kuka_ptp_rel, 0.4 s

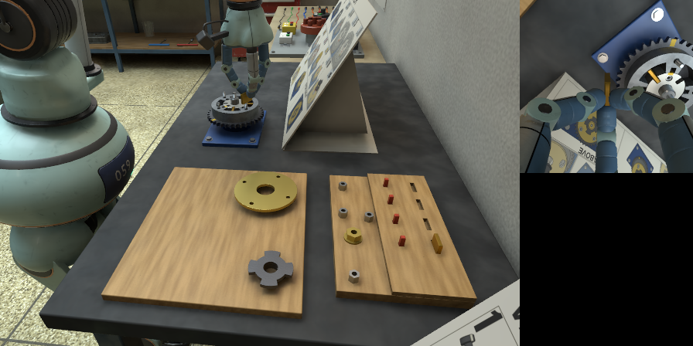R joints -6 6 128 5 38 -109, 342 51 987, 0 7 -100, -35 94 6, 3, tips 0 -9 147, 9 6 146, -8 4 146. Torso joints 282. Base. Camera 443 -610 1246, -11 82 -57, 99 11 -3

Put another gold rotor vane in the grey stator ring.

PTP_REL {A1 -14.89, A2 -0.76, A3 3.63, A4 -1.14, A5 -3.97, A6 -18.12}
GRIP(0.0)
